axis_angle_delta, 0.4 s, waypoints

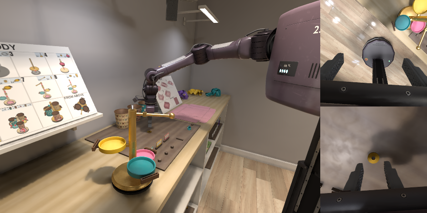R 497 -496 61, 0 1 -100, -9 -100 -1, 38. L 498 117 521, 0 0 -100, 0 -100 0, 110. Base. Camera 557 398 443, -12 -95 -29, -99 12 4

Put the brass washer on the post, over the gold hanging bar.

right position: 0.2 0.0 -4.2; rotation: -0.74 0.65 -0.15 0.5
left position: 0.0 0.0 0.0; rotation: -0.88 -0.44 0.17 0.1
base: 0.0 0.0 0.0
